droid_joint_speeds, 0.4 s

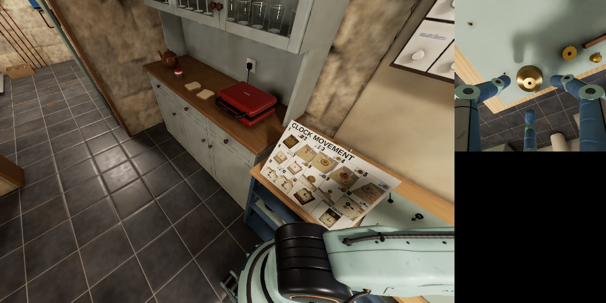R joints 137 62 71 7 53 4, -487 -426 868, 1 0 -100, -83 -56 -1, 70, tips 0 -43 147, 37 21 146, -37 22 146. Torso joints 281. Base. Camera 32 160 1529, 51 -42 -75, -64 -77 0

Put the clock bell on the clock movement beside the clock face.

[-0.02, 0.14, 0.00, 0.02, -0.14, 0.00, 0.51, 0.000, 0.000, 0.000, 0.000, 0.000, 0.000, 0.000, 0.000, 0.000, 0.000, 0.000, 0.000, 0.000]
